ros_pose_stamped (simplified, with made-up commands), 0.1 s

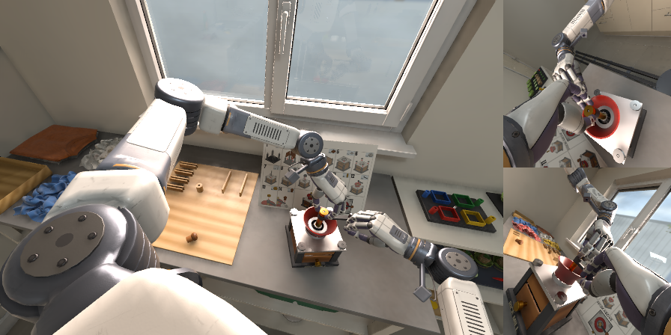R 551 66 184, 1 72 -70, 0 70 72, 2, tips 15 38 124, 21 55 126, 4 55 126, -13 56 122, -27 58 109. L 532 152 215, 0 1 -100, -12 99 1, 17, tips 16 -32 124, 24 -63 125, 5 -63 124, -10 -41 57, -22 -41 51. Base. Camera 111 56 754, 53 49 -69, 68 -74 0
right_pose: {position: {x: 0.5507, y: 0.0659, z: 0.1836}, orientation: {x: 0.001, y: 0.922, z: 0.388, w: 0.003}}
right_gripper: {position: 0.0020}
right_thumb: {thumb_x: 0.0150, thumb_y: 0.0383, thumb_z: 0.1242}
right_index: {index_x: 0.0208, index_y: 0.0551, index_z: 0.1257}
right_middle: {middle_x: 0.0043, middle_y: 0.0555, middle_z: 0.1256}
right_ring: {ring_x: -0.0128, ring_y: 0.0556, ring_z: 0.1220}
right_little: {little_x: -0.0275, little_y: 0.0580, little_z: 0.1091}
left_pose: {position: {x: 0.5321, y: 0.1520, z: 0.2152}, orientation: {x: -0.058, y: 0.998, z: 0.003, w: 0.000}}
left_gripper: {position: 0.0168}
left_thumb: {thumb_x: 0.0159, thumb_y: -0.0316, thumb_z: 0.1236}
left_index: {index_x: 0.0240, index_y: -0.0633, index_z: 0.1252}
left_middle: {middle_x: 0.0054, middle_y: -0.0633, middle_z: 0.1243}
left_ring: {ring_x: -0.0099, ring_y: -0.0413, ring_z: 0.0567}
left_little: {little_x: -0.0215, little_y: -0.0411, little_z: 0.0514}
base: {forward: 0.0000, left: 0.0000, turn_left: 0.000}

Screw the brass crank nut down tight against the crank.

right_pose: {position: {x: 0.5508, y: 0.0658, z: 0.1837}, orientation: {x: 0.001, y: 0.922, z: 0.388, w: 0.002}}
right_gripper: {position: 0.0022}
right_thumb: {thumb_x: 0.0151, thumb_y: 0.0381, thumb_z: 0.1243}
right_index: {index_x: 0.0207, index_y: 0.0551, index_z: 0.1257}
right_middle: {middle_x: 0.0044, middle_y: 0.0556, middle_z: 0.1257}
right_ring: {ring_x: -0.0128, ring_y: 0.0557, ring_z: 0.1221}
right_little: {little_x: -0.0271, little_y: 0.0584, little_z: 0.1091}
left_pose: {position: {x: 0.5317, y: 0.1510, z: 0.2152}, orientation: {x: 0.187, y: 0.982, z: 0.002, w: -0.001}}
left_gripper: {position: 0.0019}
left_thumb: {thumb_x: 0.0148, thumb_y: -0.0471, thumb_z: 0.1187}
left_index: {index_x: 0.0224, index_y: -0.0551, index_z: 0.1225}
left_middle: {middle_x: 0.0060, middle_y: -0.0569, middle_z: 0.1224}
left_ring: {ring_x: -0.0103, ring_y: -0.0428, ring_z: 0.0558}
left_little: {little_x: -0.0212, little_y: -0.0411, little_z: 0.0512}
base: {forward: 0.0000, left: -0.0001, turn_left: 0.000}
